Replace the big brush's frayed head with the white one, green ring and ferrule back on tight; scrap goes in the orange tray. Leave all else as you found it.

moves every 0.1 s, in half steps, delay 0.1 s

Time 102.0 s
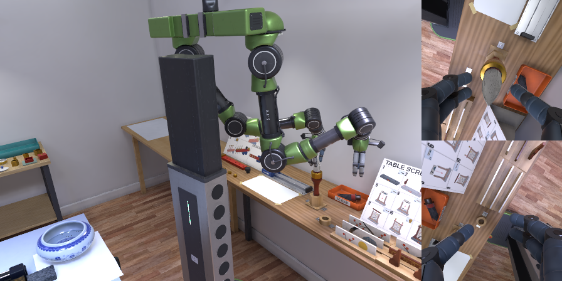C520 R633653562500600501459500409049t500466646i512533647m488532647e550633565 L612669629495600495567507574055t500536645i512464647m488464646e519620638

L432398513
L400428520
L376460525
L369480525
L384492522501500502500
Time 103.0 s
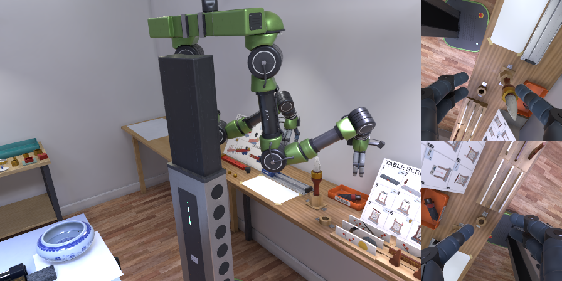C520 R633653562500600500459500409049t500466646i512533647m488532647e550633565 L583651635496600494567508574066t500542646i512459647m488459646e497630643

hold
hold
hold
hold
hold
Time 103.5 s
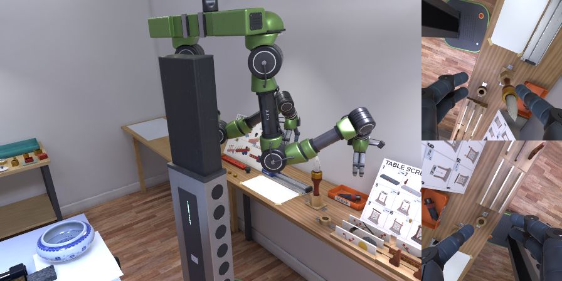C520 R633653562500600500459500409049t500466646i512533647m488532647e550633565 L583651635495600494567508574066t500542646i512459647m488459646e497630643

hold
hold
hold
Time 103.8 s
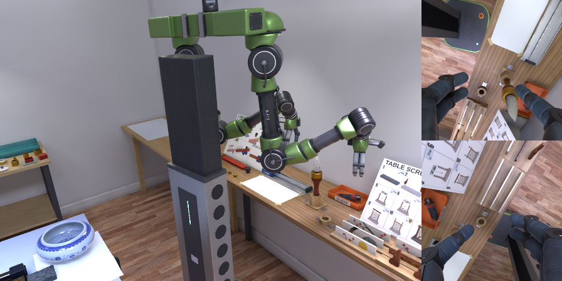C520 R633653562500600500459500409049t500466646i512533647m488532647e550633565 L583651635495600494567508574066t500542646i512459647m488459646e497630643

L496498501
done
